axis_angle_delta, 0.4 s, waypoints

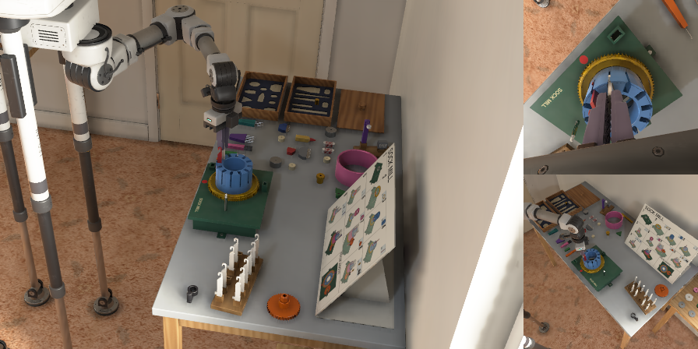R 610 15 175, 1 -1 -100, 49 87 0, 4. Base. Camera 937 -1577 1272, -10 80 -59, 98 17 5

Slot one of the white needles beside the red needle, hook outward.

position: 0.0 0.0 -0.7; gripper: 1.9
base: 0.0 0.0 0.0
